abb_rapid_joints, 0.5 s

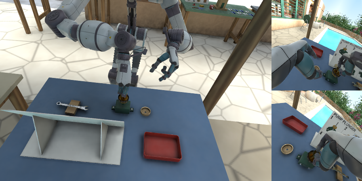R joints 83 13 -77 96 30 -84 67, 714 170 134, 0 -2 -100, 99 17 0, 0, tips 25 43 133, 27 71 135, 9 55 79. L joints 8 33 10 137 22 -65 82, 587 313 204, 54 -54 -64, -71 -70 -1, 36, tips 21 -19 153, 21 -97 154, 8 -54 93. Torso joints 504. Camera 1274 306 716, -71 -10 -69, -23 97 10
T_ROB_R: MoveAbsJ [83.4,13.4,-77.2,95.8,30.5,-84.4,66.6], vmax, fine, tool0;
T_ROB_R: g_MoveTo 0.0;
T_ROB_R: Set_thumb [24.5,42.8,133.0];
T_ROB_R: Set_index [27.1,70.8,135.4];
T_ROB_R: Set_middle [8.6,55.5,79.3];
T_ROB_L: MoveAbsJ [8.1,33.5,9.9,137.4,22.4,-65.5,82.1], vmax, fine, tool0;
T_ROB_L: g_MoveTo 36.4;
T_ROB_L: Set_thumb [21.5,-18.8,153.0];
T_ROB_L: Set_index [21.4,-97.2,154.3];
T_ROB_L: Set_middle [8.1,-54.1,93.1];
Set_torso [503.6];

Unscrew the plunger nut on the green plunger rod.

T_ROB_R: MoveAbsJ [89.0,19.7,-80.6,90.5,63.9,-55.9,10.4], vmax, fine, tool0;
T_ROB_R: g_MoveTo 0.4;
T_ROB_R: Set_thumb [25.2,49.3,130.5];
T_ROB_R: Set_index [28.3,64.3,132.2];
T_ROB_R: Set_middle [8.6,55.0,79.8];
T_ROB_L: MoveAbsJ [8.3,33.5,9.9,137.5,22.4,-65.7,82.2], vmax, fine, tool0;
T_ROB_L: Set_thumb [21.5,-18.7,153.0];
T_ROB_L: Set_index [21.2,-97.2,154.3];
T_ROB_L: Set_middle [8.1,-54.0,93.1];
